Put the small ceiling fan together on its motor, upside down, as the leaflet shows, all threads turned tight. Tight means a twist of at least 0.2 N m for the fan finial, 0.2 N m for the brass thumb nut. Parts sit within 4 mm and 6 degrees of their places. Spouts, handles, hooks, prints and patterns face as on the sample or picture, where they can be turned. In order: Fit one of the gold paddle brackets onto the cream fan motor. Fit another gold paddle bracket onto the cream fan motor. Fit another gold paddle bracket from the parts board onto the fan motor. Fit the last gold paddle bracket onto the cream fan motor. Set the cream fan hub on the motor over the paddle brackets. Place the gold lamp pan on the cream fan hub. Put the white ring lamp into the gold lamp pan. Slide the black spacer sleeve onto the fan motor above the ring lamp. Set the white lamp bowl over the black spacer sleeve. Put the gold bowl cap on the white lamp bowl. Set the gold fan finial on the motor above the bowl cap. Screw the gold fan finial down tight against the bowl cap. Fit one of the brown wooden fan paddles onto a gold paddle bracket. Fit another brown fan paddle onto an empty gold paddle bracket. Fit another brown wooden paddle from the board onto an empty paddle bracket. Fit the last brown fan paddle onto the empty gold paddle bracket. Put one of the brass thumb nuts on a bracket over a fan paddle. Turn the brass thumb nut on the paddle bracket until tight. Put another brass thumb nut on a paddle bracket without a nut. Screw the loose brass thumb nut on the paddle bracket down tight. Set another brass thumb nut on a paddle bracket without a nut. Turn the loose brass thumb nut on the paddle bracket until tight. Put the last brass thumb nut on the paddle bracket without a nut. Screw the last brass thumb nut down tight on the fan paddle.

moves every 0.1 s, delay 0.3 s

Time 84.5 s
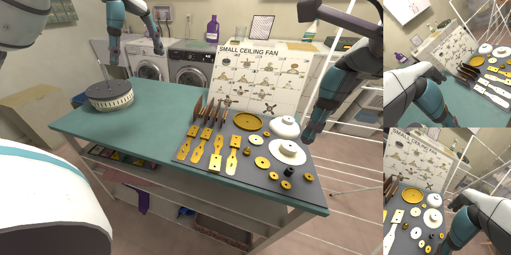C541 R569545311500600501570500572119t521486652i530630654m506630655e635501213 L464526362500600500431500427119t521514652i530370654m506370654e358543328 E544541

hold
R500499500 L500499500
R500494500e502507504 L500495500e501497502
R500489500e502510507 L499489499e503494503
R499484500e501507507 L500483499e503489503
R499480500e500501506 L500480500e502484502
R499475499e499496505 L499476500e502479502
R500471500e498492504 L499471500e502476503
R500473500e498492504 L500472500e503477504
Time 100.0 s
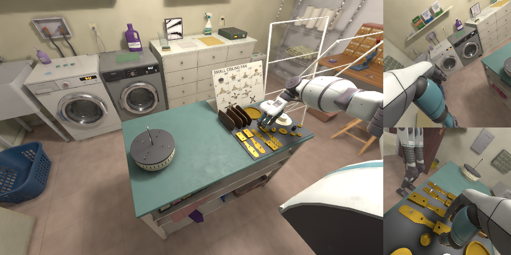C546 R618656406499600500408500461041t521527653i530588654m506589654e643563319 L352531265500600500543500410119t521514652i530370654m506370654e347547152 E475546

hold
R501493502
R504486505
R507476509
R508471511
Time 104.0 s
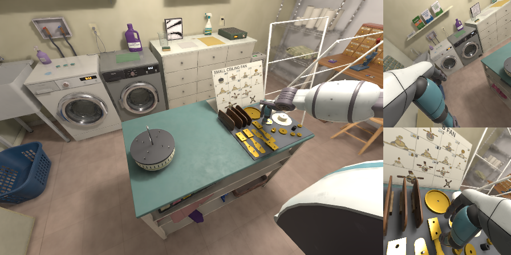C546 R613649414500600501536500593041t521527653i530588654m506589654e659543299 L352531265500600500543500410119t521514652i530370654m506370654e347547153 E475546

R497507501499534499500
R498508499498525499500
R499508499499516499500
R499509499499508499500
R499511499
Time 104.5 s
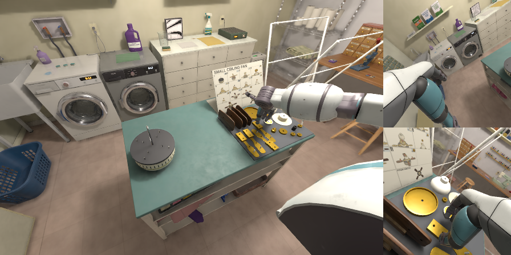C546 R612652414500600502586499551041t521527653i530588654m506589654e651557310 L352531265500600500543500410119t521514652i530370654m506370654e347547152 E475546

R500510500499501500500
hold
R500502500
hold
hold
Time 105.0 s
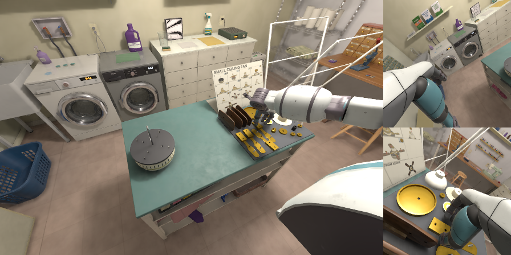C546 R611657414501600500591499542041t521527653i530588654m506589654e647562314 L352531265500600500543500410119t521514652i530370654m506370654e347547153 E475546

hold
R499502499
R499504499500500499500
R500505499
R500506500
R500506500
R500506500
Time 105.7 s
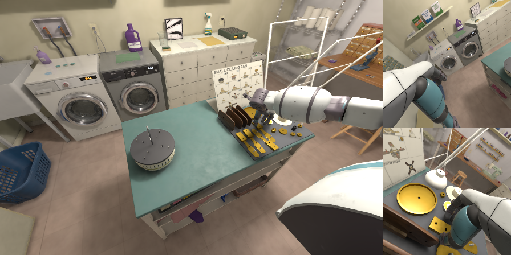C546 R611657414501600500591499542041t521527653i530588654m506589654e647563314 L352531265500600500543500410119t521514652i530370654m506370654e347547153 E475546

R501506500
R500506500
R500505500
R500503500
R501503500
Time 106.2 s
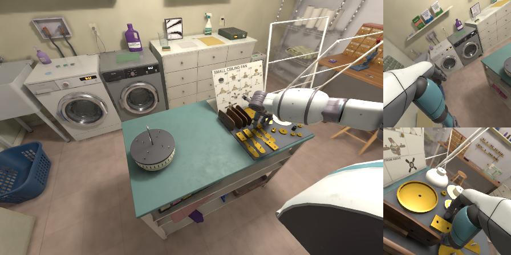C546 R611660414501600500591499542041t521527653i530588654m506589654e646564315 L352531265500600500543500410119t521514652i530370654m506370654e347547153 E475546

R500503500
R500500500
hold
hold
hold
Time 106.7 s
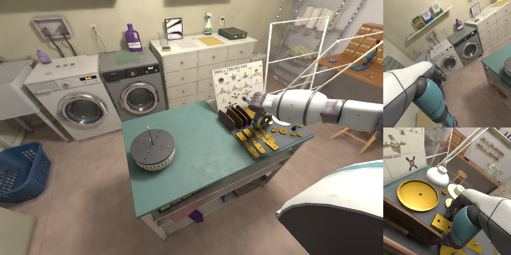C546 R611662414501600500591499542041t521527653i530588654m506589654e646565315 L352531265500600500543500410119t521514652i530370654m506370654e347547153 E475546

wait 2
Rt500503500i500499500m500499500
Rt500506500i500495500m500495500
hold
R501501500t500505500i500495500m500495500
Rt500501500i501500500m499500500
Rt500505499i500498500m500499500
